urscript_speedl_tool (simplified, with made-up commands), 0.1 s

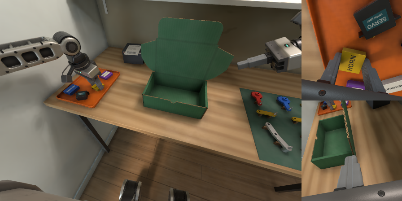R 315 229 365, -81 53 23, 28 0 96, 0. L -251 373 422, 9 98 15, -86 0 51, 39. Base. Head 9 49. Camera 392, 0 75 66, 100 0 0

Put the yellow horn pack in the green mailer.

right: speedl(in_tool([0.000, 0.000, 0.000, 0.00, 0.00, 0.00]), a=5)
right: rq_move(255)
left: speedl(in_tool([-0.029, -0.035, -0.080, 0.00, 0.00, 0.00]), a=5)
left: rq_move(201)
set_base([0.000, 0.000, 0.00])
set_head([0.00, 0.00])
